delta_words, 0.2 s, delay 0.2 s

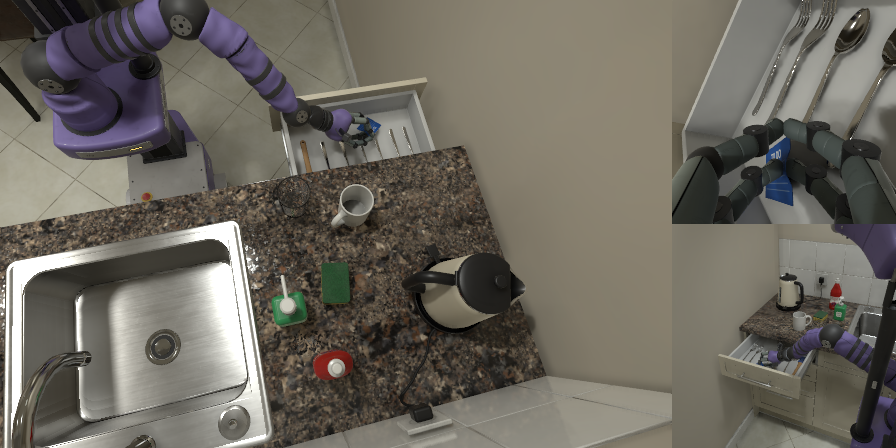R 168 1015 608, 84 54 11, -38 71 -60, 0, tips 19 -6 146, 18 7 146, -18 7 147, -18 -8 146. Camera 1060, 7 95 30, 100 -7 0

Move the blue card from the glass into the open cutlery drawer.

R left 1 down 1 near 2 tipaway 0t500496500i500503499m500502499r500498499
